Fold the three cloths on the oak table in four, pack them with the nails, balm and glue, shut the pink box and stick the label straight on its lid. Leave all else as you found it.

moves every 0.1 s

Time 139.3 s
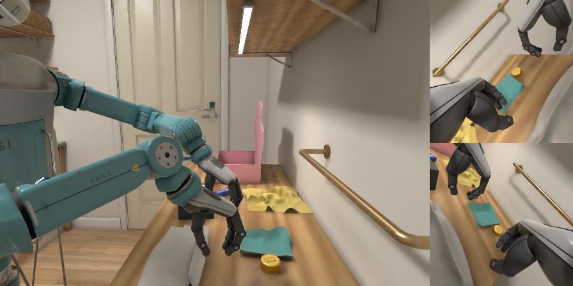C511 R500577363502600500595498530030t515525624i521569625m504569625e424537306 L503577408501600500407501536027t515474625i521432626m504432625e440525479

R484498503498489498500 L485498499501512498500t500511500i500489500m500489500
R480498504498486498500t500493500m500506500 L482497499501515498500i500492500
R479498504498484499500 L481498500502516498500
R480498504498484499500m500501500 L481498499502517498500
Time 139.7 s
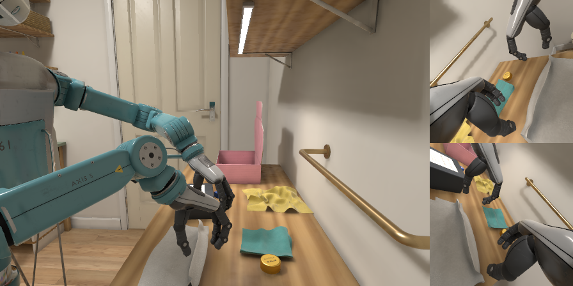C511 R492576365505600498587497549046t515516624i521577625m504577625e421538301 L496576408505600501416504555046t515484625i521422626m504422625e438524484

R480498504499484499500 L482499500502517498500
R481499504499484498500 L482499500502516499500
R481499503498484498500 L482499500502516499500
R481500503498484499500 L483499500501517498500
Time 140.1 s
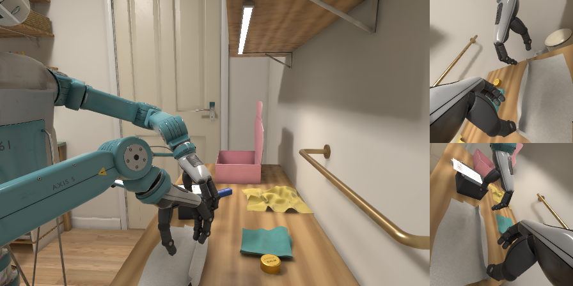C511 R484576366509600497573496568047t515516624i521577625m504578625e418537296 L488575408509600503432504573047t515484625i521422626m504422625e436523489

R482500503498484499500 L483500500501517498500
R483500503498484498500 L484500500502517498500
R484499502498484498500 L485500501502516498500
R484500502498484499500 L484500501501516499500e498492508
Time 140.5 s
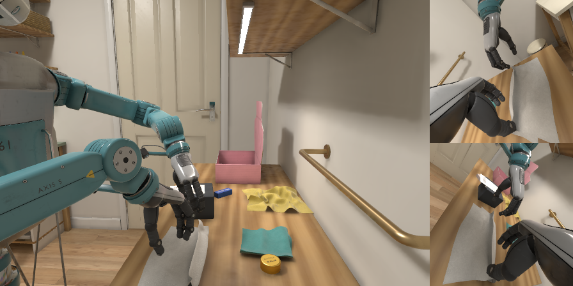C511 R477575367512599496555496583047t515516624i521577625m504578625e416536292 L482576408513599502452504588047t515484625i521422626m504422625e434521493

R484502502499485498500 L485502501501516498500
R484505502500485498500 L486504501501517498500
R485508501499485498500 L485508501500517498500
R486510501499484498500 L486510501500516498500
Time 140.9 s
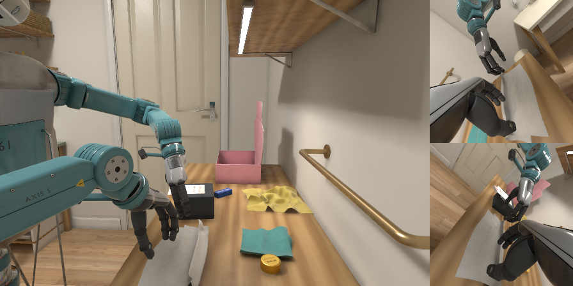C511 R470578368516599498535496594047t515516624i521577625m504578625e414535289 L475578409516599499475505597047t515484625i521422626m504422625e433520496

R486512501500484498500 L486513502500516498500
R487513501500485497500 L487513501500516497500
R488513501499487497500 L489513501500515497500
R490512501499488498500 L491512501501513498500
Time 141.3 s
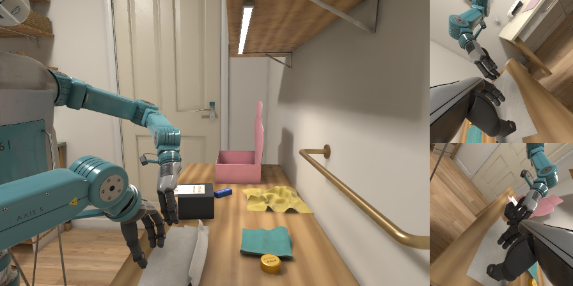C511 R465583369521598501514496599047t515516624i521577625m504578625e411536287 L470583409520598496497505600047t515484625i521422626m504422625e431521497

R493510500500491499500 L493510501501510499500
R496507499500494499500 L495507501500507499500
R498503500500497500500
R499501500 L499501500500501500500
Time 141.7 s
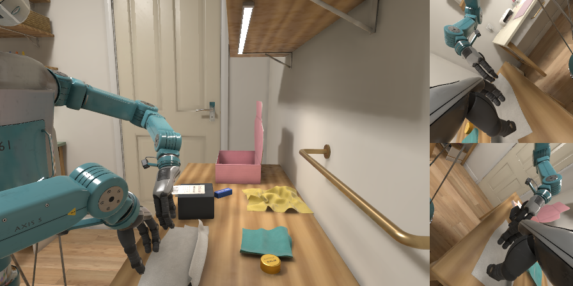C511 R463585369521598503507496600047t515516624i521577625m504578625e411537287 L469585409521598494506505600047t515484625i521422626m504422625e431522497

hold
L500500500
hold
R500501500 L500501500
R500503500 L500503500
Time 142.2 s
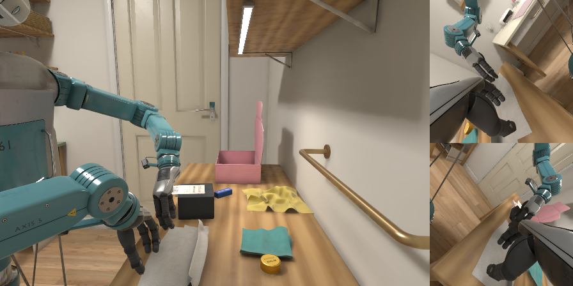C511 R463586369521598503507496600047t515516624i521577625m504578625e411537287 L469586409521598494506504600047t515484625i521422626m504422625e431522497

R499506500 L500507501
R499509500 L500509501
R499511500 L499511500
R500512500 L499511500
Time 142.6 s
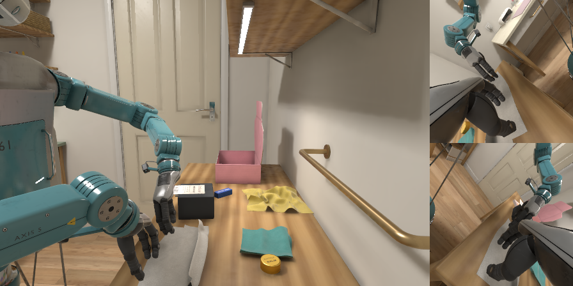C511 R463589369521598503507496600047t515516624i521577625m504578625e410538287 L469589409520598494506504600047t515484625i521422626m504422625e430524497

R500510501 L499510500
R500509501e501500501 L500509500
R500507500 L500508500
R501505499 L500506500
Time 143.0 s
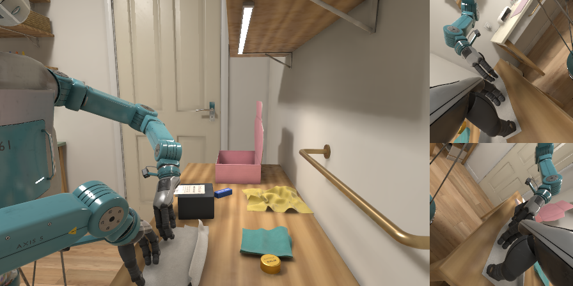C511 R463593369521598503507496600047t515516624i521577625m504578625e410539288 L468593409520598494506505600047t515484625i521422626m504422625e430526496

R500503500 L500503500
R500502500
R500502500500499500500
hold
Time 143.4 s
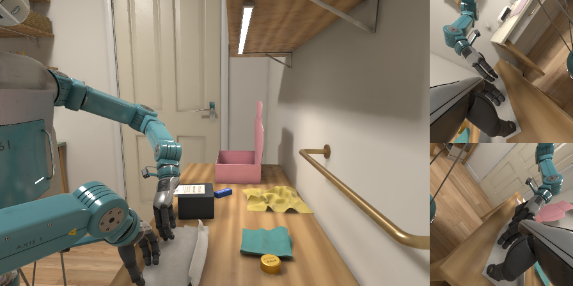C511 R463593369521598503506496600047t515515624i521577625m504578625e410539288 L468593409521598495506504600047t515484625i521422626m504422625e430526496

Rt500500501 Lt501500499
Rt500503500i500498500m500497500 Lt501495500i500503500m500503500
Rt500505500i500496500m500495500 Lt501494500i500505500m500505500
Ri500496500m500495500 Lt500495500i500505500m500505500
Rt500505500i500496500m500495500 Lt500495500i500506500m500505500
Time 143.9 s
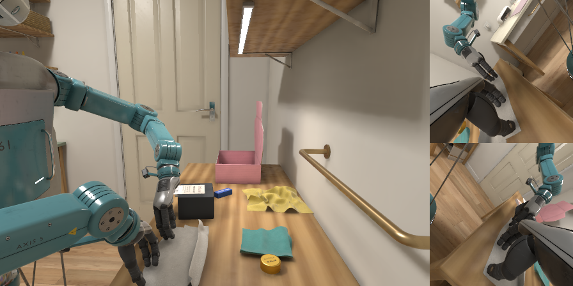C511 R463593369521598503506496600042t514517624i521574625m504573625e410539288 L468593409521598495506504600041t515482625i521427626m504426625e430526496

Ri500496500m500495500 Lt501495500i500506500m500505500
Rt501505500i500496500m500495500 Lt501495500i500506500m500505500
Rt501505500i500496500m500495500 Lt501494500i500506500m500505500
Rt501505500i500496500m500495500 Lt501494500i500506500m500505500
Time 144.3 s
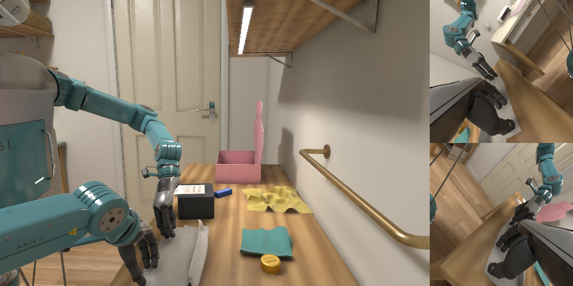C511 R463593369521598503506496600035t514519624i521570625m504568625e410539288 L468593409521598495506504600033t514481625i521433626m504432625e430526496

Rt501506500i500496500m500495500 Lt501493500i500506500m500505500
Rt501506500i500496500m500495500 Lt501493500i500506500m500505500
Rt501506500i500496500m500495500 Lt501492500i500506500m500505500
Rt501507500i500496500m500495500 Lt501492500i500507500m500505500
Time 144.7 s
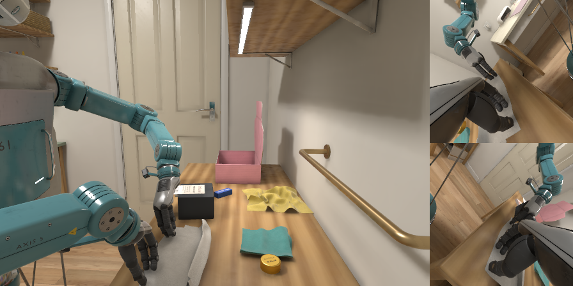C511 R463593369521598503506496600025t514523625i521564625m504561625e410539288 L469593409521598495506504600020t514475625i521441626m504439626e430526496

Rt501507500i500496500m500495500 Lt501492499i500507499m500505499
Rt501508499i500496500m500495500 Lt501492499i500508499m500506500
Rt501508499i500496500m500495500 Lt500493499i500507499m500505500
Rt501507500i500496500m500495500 Lt500495500i500506499m500505500
